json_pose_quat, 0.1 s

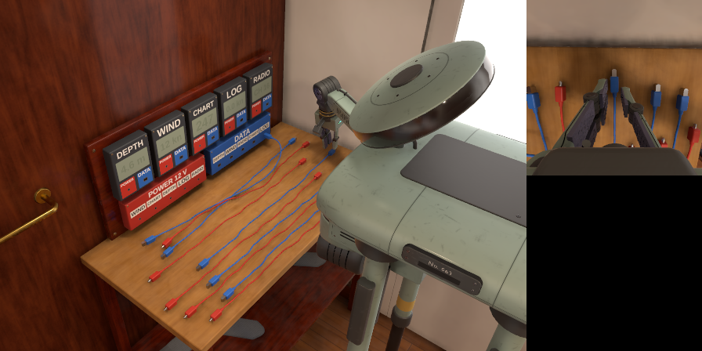R 610 -562 854, 0 -24 -97, -100 -1 0, 20. Base. Camera -122 740 1832, 50 -62 -61, -78 -63 0
{"arm": {"position": [0.610, -0.562, 0.854], "rotation": [0.087, 0.704, -0.699, 0.087], "gripper": 0.020}, "base": [0.000, 0.000, 0.000]}

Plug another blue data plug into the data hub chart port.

{"arm": {"position": [0.610, -0.561, 0.835], "rotation": [0.086, 0.707, -0.696, 0.086]}}
